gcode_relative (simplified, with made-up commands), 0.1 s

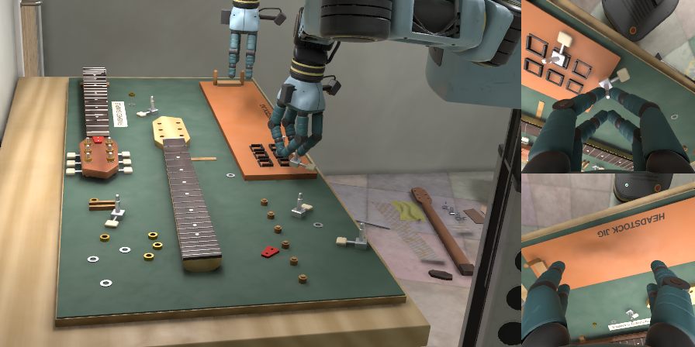R 513 -235 125, 0 0 -100, -9 100 0, 112, tips 19 -66 131, 19 66 131, -19 66 131, -19 -66 131. L 362 139 82, 10 4 -99, -75 66 -4, 3, tips 19 8 131, 19 -11 131, -19 -7 130, -19 5 130. Base. Camera 288 1394 574, 9 -91 -40, -99 -13 7

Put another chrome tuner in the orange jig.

T2 G91 G1 X2.4 Y-4.3 Z0.8 A-0.9 B0.8 C3.2 S0.0
